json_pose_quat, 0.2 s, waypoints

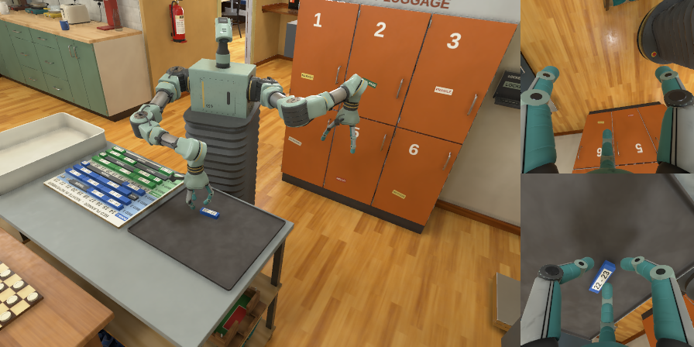R 519 49 64, 0 0 -100, -97 22 0, 45, tips 0 -31 147, 26 16 146, -26 15 147. L 182 582 255, 0 0 -100, 0 -100 0, 142, tips 0 82 147, 71 -41 147, -71 -41 147. Base. Camera 1464 462 904, -81 -14 -56, -21 98 6
{"right": {"position": [0.519, 0.049, 0.064], "rotation": [0.002, 0.623, -0.782, 0.001], "gripper": 0.045, "thumb": [0.000, -0.031, 0.147], "index": [0.026, 0.016, 0.146], "middle": [-0.026, 0.015, 0.147]}, "left": {"position": [0.182, 0.582, 0.255], "rotation": [0.001, 1.000, 0.000, -0.001], "gripper": 0.142, "thumb": [0.000, 0.082, 0.147], "index": [0.071, -0.041, 0.147], "middle": [-0.071, -0.041, 0.147]}, "base": [0.000, 0.000, 0.000]}

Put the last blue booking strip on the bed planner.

{"right": {"position": [0.511, 0.092, 0.050], "rotation": [0.003, 0.626, -0.780, 0.001], "middle": [-0.026, 0.016, 0.146]}}
